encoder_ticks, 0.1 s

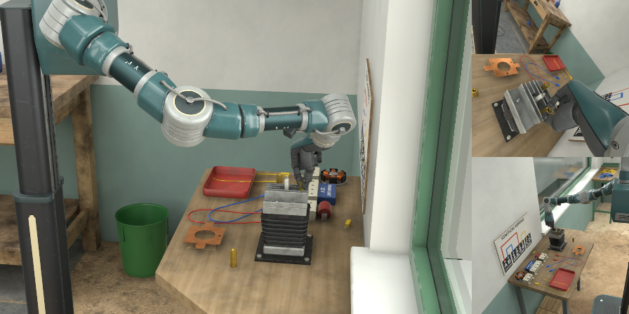R joints 56 28 -51 56 91 -94 -98, 575 -139 180, 0 1 -100, -45 89 1, 1, tips 17 36 124, 16 59 125, 7 45 63, -10 42 56, -22 41 51. Torso joints 876. Base. Camera 475 -1678 829, -3 93 -36, 100 4 0
2684,2362,1468,2682,3082,978,935,1,17,36,124,16,59,125,7,45,63,-10,42,56,-22,41,51,876,0,0,2048

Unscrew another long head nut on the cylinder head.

2679,2366,1471,2692,3078,989,958,0,16,46,121,17,48,122,7,45,63,-10,42,56,-21,40,51,876,0,0,2048
